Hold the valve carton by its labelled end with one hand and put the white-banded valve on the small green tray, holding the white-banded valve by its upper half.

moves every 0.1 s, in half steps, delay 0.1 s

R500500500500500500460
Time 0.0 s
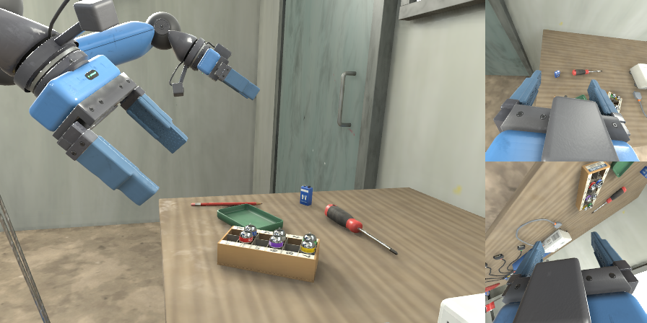C512 R480522345570569516512466593094e362471317 L506503449584553508510500401094e380491430

R503500503503502503460 L499502497
R506500507508502506460 L497504492499502502500
R512502514514506513500 L492508483498504504500
R517506522518508519500 L490512478499506506500
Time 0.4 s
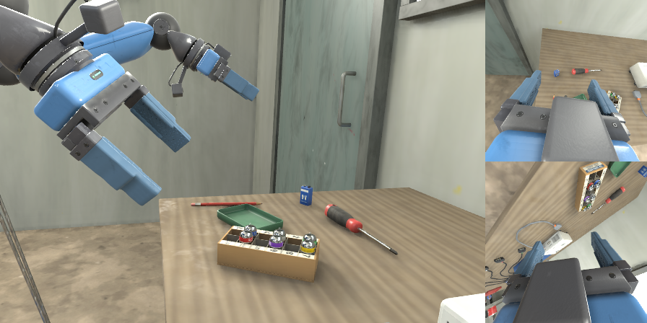C512 R481523346568571518515463592089e363472318 L505504448584554507509500400094e380491429

R520506528524510521460 L487520470499508508500
R522506529525512524473 L483524462498510510500
R522506529524514525500 L481526459498510510500
R522506529522516525500 L480528456498510510500
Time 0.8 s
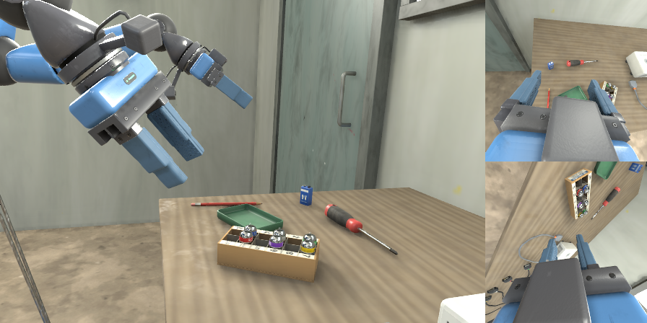C512 R486524352557578525529452582040e372479321 L502508441580560502503499400094e378491429

R522506529522516525500 L478528456500510511500
R524506530522516525500 L478528454501510509500
R524506530519518526500 L480528455499510508500
R524506530519518526500 L480530456499510508500
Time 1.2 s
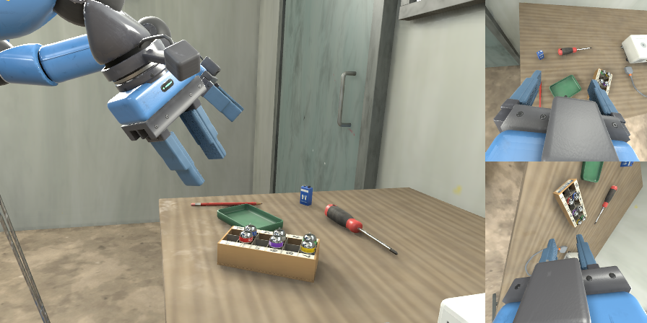C512 R491526358545583532549447569040e385485323 L498515431576565496496498400094e375491428

R524506530518520525500 L480530456499510508500
R524506530518520525500 L480530455499510508500
R524508530516520524500 L482528455499510506500
R527508529516522524500 L481530457500508504500
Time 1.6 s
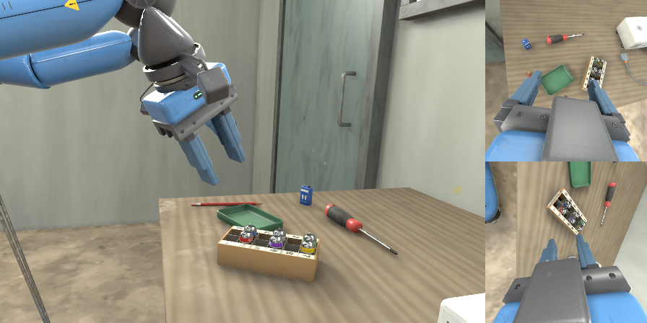C512 R496527365534586537569450553040e397489326 L493521421571569490488497401094e373491428

R526506531514524523500 L481530457500508504500
R526506531514524523500 L484530456500508504500
R526508531514524523500 L484530456500508504500
R527510529512524523500 L483532458500508504500
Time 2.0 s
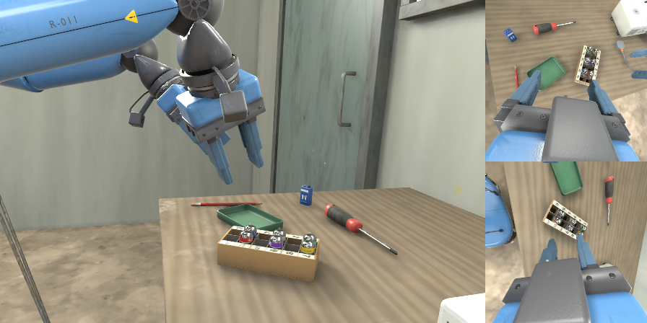C512 R502529372525588541585460534040e409491328 L490528411568572486483497402094e371491428

R529510530509526524500 L485532459500508504500
R529510530509528524500 L485534459501506503500
R528512532510528522500 L488534458502506501500
R526514531509528519500 L489534460502506501500
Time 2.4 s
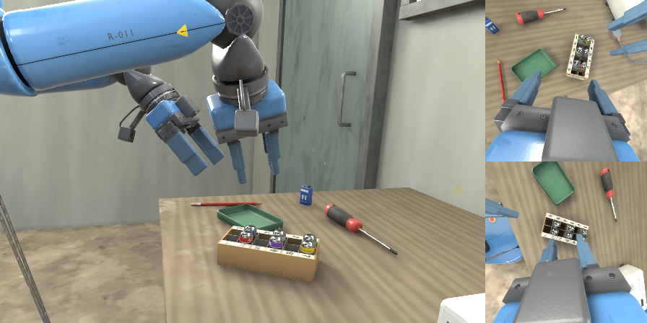C512 R508532379518588543596475513040e420491331 L487536402566574483478498403094e370491428

R527514529507528518500 L494534463501506503500
R528518527507530520500 L497536466502506501500
R526522526507530520500 L501534472
R523526523506530518500 L504528480502502501500
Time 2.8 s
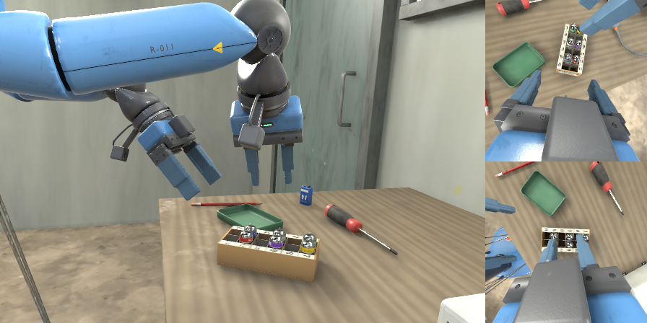C512 R514536385514588545599490490040e429490334 L486544394564574482474499404094e372491428

R515526515505524513500 L506522487502502501500
R508520508503518508500 L506516492500502500500
R501512503502510505500 L504508495500502500500
R499504502501504503500
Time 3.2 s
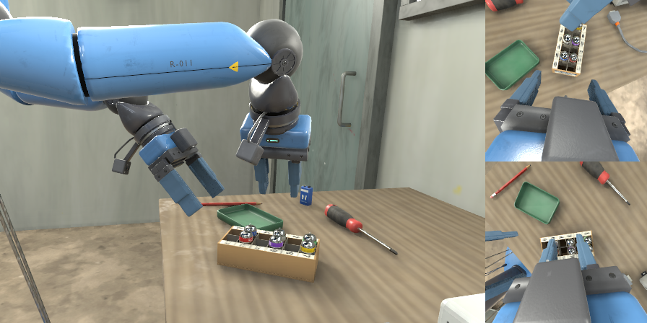C512 R517541388513588545596499473040e433489336 L487548392564575481472500404094e374491427

hold
hold
L502502501
R501506498 L508514497
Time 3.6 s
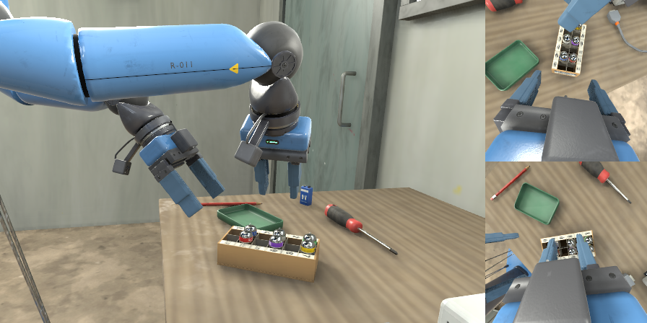C512 R517541389513588545596500472040e434489336 L487548392564575481472500404094e375491427

R502514496 L518530493
R503522497 L532550487500502500500
R506528496 L544562484
R506534496 L540556487
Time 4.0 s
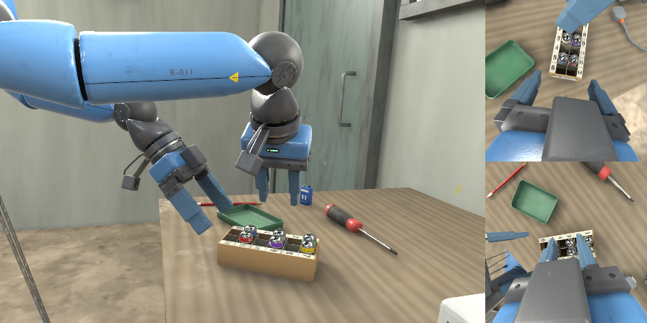C512 R517545388513588545596500472040e434489336 L493557390564575481471500404094e381490425

R505532498 L534540491
R503524499 L525526493
R501516498 L516516494
L506506496
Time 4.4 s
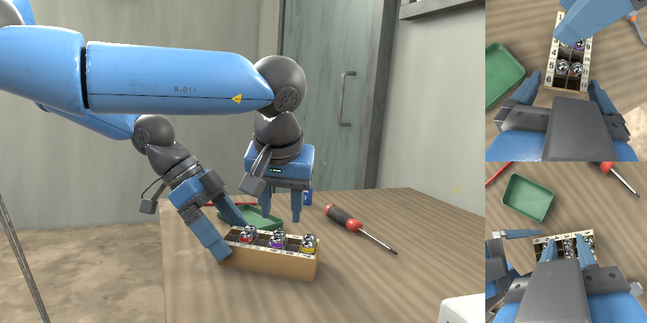C512 R518551388513588545596501472040e435489336 L500565388564575481471500404094e392488421

L503500499
hold
L500500500500500500478
hold
hold
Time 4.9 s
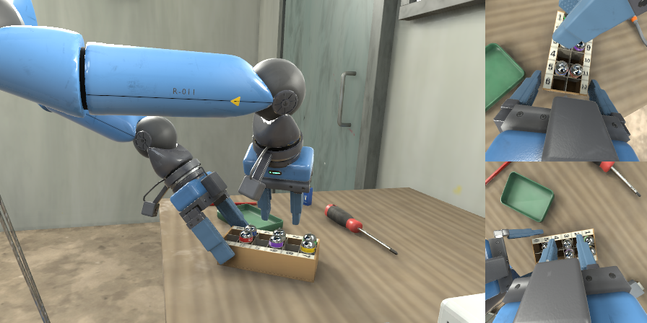C512 R518552388513588545596500472040e435489336 L500566387564574481471500404094e394488421

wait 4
L499500502500500500495
hold
hold
hold
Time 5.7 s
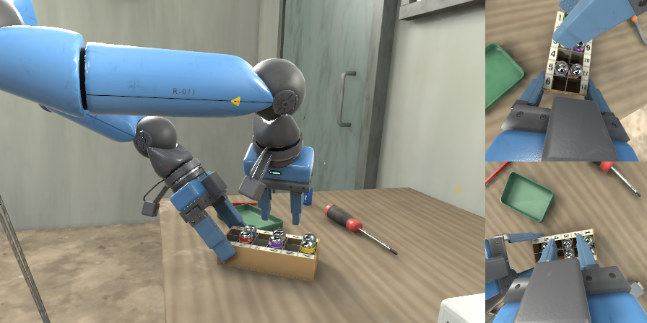C512 R518552387513588545596500472040e435489336 L500566387564575481471500404076e394488421

R499510502
R499520502
R499524502
R500522500501502498500
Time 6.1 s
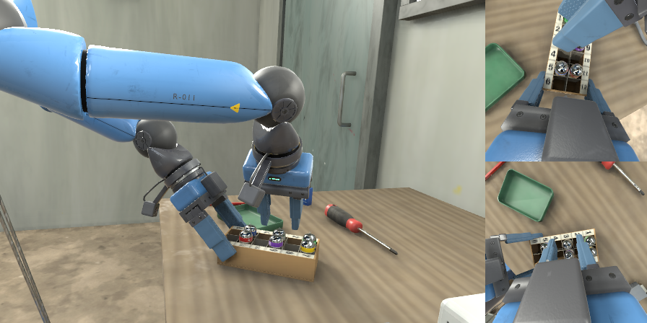C512 R518555388513588545596500472040e436489336 L500566387564575481471500404076e394488421

R498520499
R498518499
hold
hold
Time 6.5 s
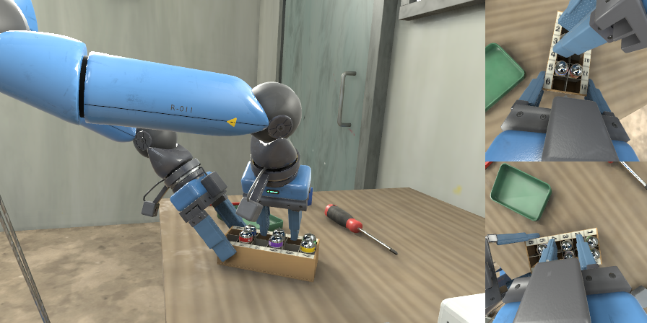C512 R518559388514588545596500472040e436489336 L500566387564575481471500404076e394488421

hold
R498500499500500500477
hold
hold
hold
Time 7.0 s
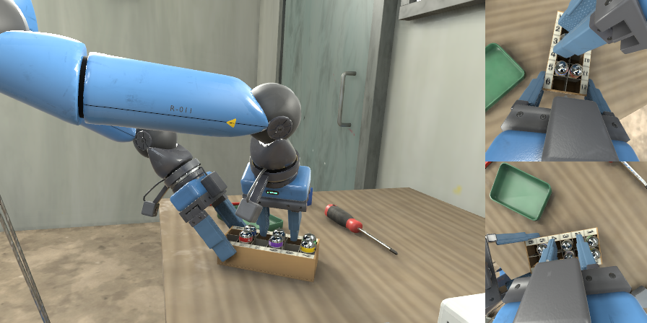C512 R518559388514588545596500472040e436489336 L500566387564575481471500404076e394488421

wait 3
R500500500500500500495
hold
hold
R500486500
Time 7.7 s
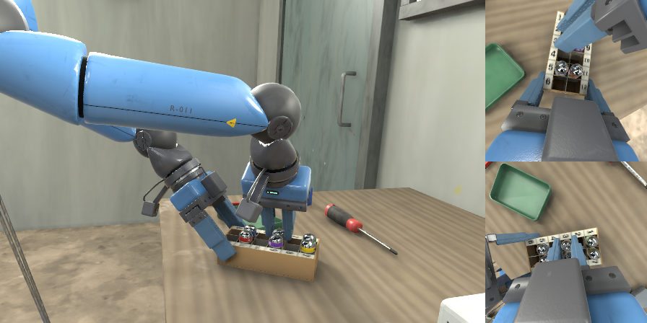C512 R518559388514588545596500472021e436489336 L500566387564575481471500404076e394488421

R500470500
R500460500
R499454502
R498442504499496502500
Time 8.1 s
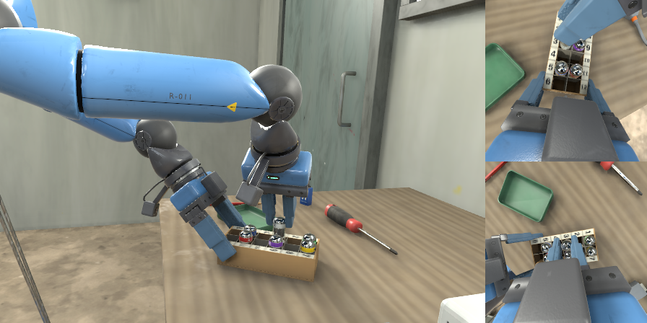C512 R518552388514588545596500471021e435489336 L500566387564575481471500404076e394488421

R496434514499490502500
R488446543500482500500
R477468573500474500500
R473488588500470500500
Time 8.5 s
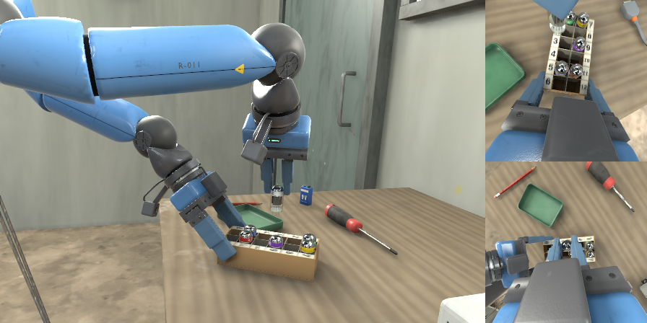C512 R516540394509588546598499481021e435489337 L500566387564575481471500404076e394488421

R471502594500470500500
R469512593502470501500
R470520590502470501500
R475536579500472500500
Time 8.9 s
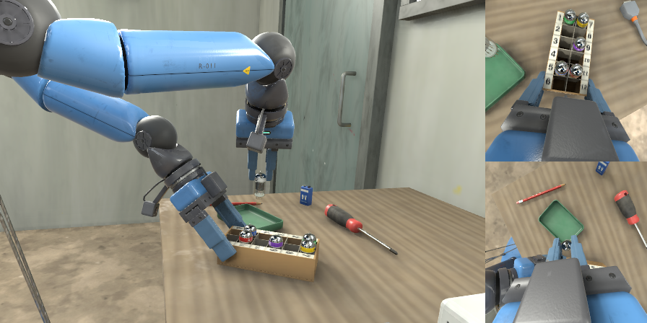C512 R509542414498588547600500504021e441487344 L500566387564575481471500404076e394488421

R479550563500474500500
R486548542500480500500
R493536521500486500500
R498520506
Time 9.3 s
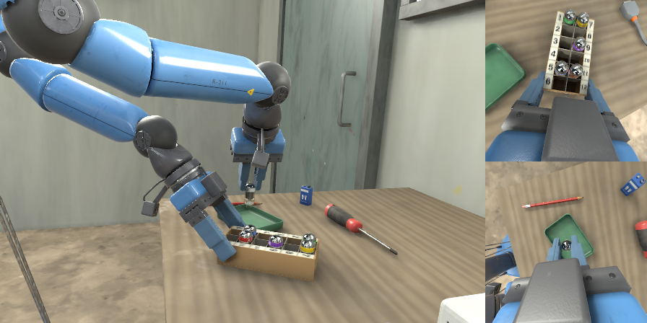C512 R505551427490589545598500522021e447483352 L500566387564575481471500404076e394488421

hold
hold
hold
R500510500
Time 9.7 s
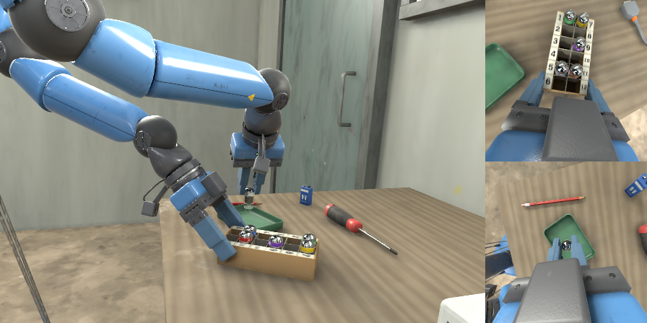C512 R504553427489588545597500523021e449482354 L500566387564575481471500404076e394488421

R500520500
R500522500
R500520500
R500514500
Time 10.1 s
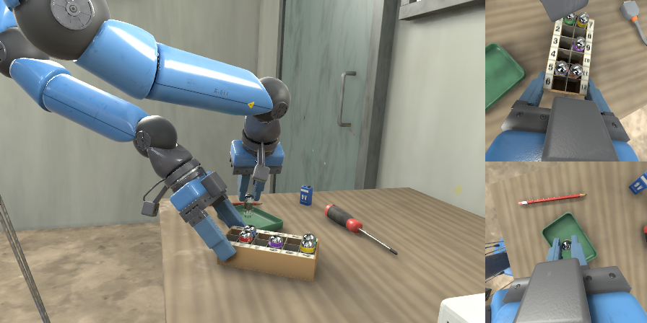C512 R504557427489589545597500523021e450481354 L500566387564575481471500404076e394488421

R500510500
hold
hold
hold
R500500500500500500534 L500500500500500500518
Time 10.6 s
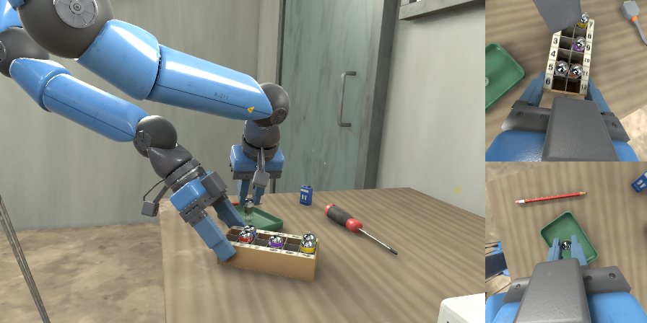C512 R504559427489588545597500523021e450481355 L500566387564575481471500404076e394488421

hold
hold
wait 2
L501498498
hold
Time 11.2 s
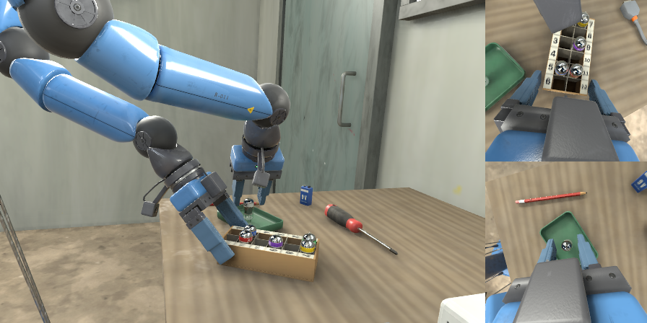C512 R505559427489588545597500523051e450481355 L500566388564575481471500404094e394488421

hold
R500494496 L495494502
R501482487 L488484503
R504466476 L475466507
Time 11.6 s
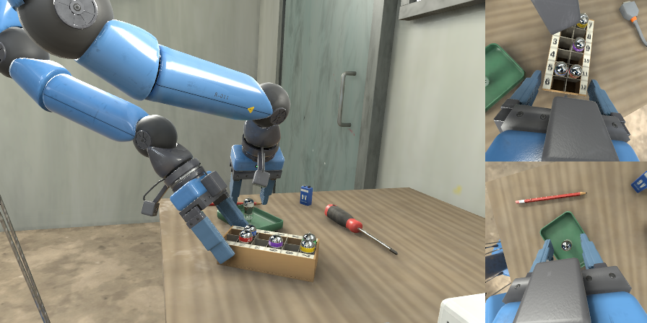C512 R505558427489588545597500523055e450481355 L500565387564575481471500404094e393488421

R507448464 L465446511
R508438456 L455438513
R509436454 L453436513
R509444458 L460446511
